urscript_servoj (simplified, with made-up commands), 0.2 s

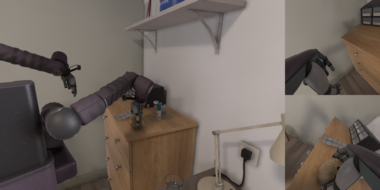R joints 14 -83 -49 119 -45 75 -44, -136 -556 40, 0 0 -100, 91 -42 0, 65, tips 16 2 140, 21 80 141, 3 83 140, -13 78 136, -28 78 121. L joints -53 40 36 101 -66 58 97, 270 -370 151, -6 -12 -99, -91 42 1, 23, tips 15 -15 140, 14 -70 141, 6 -35 80, -9 -32 70, -22 -32 62. Torso joints 495. Camera -785 -61 410, 74 -62 -26, -64 -77 0
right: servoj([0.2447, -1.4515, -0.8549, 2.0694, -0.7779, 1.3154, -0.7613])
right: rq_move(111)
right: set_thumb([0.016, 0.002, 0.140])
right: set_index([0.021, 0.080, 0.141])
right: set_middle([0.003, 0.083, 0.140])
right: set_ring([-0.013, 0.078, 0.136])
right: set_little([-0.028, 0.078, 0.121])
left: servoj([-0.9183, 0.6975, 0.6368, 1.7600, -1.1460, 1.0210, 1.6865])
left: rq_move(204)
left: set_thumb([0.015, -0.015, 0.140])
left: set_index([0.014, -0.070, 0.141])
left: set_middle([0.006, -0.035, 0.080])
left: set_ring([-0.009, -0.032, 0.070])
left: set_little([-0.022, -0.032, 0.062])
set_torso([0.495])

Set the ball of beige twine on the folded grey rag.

right: servoj([0.2653, -1.3511, -0.8119, 2.0270, -0.6832, 1.3043, -0.7581])
right: rq_move(143)
right: set_thumb([0.015, 0.017, 0.139])
right: set_index([0.020, 0.071, 0.140])
right: set_middle([0.004, 0.076, 0.139])
right: set_ring([-0.013, 0.076, 0.135])
left: set_thumb([0.015, -0.014, 0.140])
left: set_ring([-0.009, -0.032, 0.071])
